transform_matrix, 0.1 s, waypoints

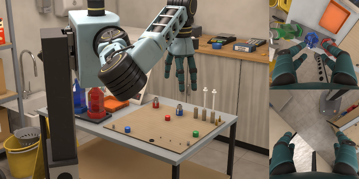R 241 -339 485, 0 0 -100, 0 100 0, 112, tips 19 -66 131, 19 66 131, -19 66 131, -19 -66 131. L 44 647 274, 3 10 -99, 90 -43 -2, 40, tips 18 28 131, 19 -28 131, -19 -28 131, -19 28 131. Base. Camera -156 -1362 839, 23 92 -33, 97 -25 -1
right matrix: -1.000 0.000 -0.001 0.241 0.000 1.000 -0.001 -0.339 0.001 -0.001 -1.000 0.485; gripper: 0.112; thumb: 0.019 -0.066 0.131; index: 0.019 0.066 0.131; middle: -0.019 0.066 0.131; ring: -0.019 -0.066 0.131
left matrix: 0.433 0.901 0.029 0.044 0.896 -0.434 0.097 0.647 0.100 -0.016 -0.995 0.274; gripper: 0.040; thumb: 0.018 0.028 0.131; index: 0.019 -0.028 0.131; middle: -0.019 -0.028 0.131; ring: -0.019 0.028 0.131
base: 0.000 0.000 0.000

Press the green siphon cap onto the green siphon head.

right matrix: -1.000 0.000 -0.001 0.241 0.000 1.000 0.000 -0.339 0.001 0.000 -1.000 0.485
left matrix: 0.601 0.798 0.056 0.111 0.794 -0.603 0.071 0.594 0.091 0.002 -0.996 0.256; thumb: 0.018 0.029 0.131; index: 0.019 -0.029 0.131; middle: -0.019 -0.027 0.131; ring: -0.019 0.027 0.131
base: 0.000 0.001 0.000
